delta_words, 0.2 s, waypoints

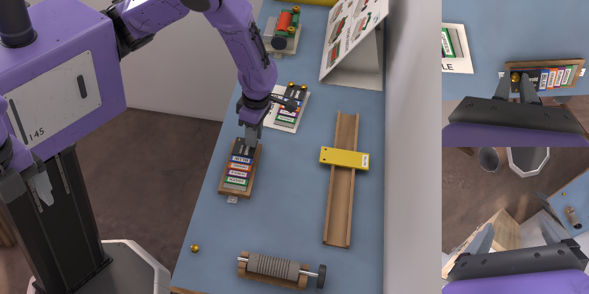R -304 626 473, 0 100 0, 67 0 74, 94. L 86 961 979, 0 100 0, -44 0 -90, 24. Base. Camera 1018, 0 71 70, 100 0 0

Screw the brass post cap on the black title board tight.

R down 1 L right 0 ccw 3 B500500500
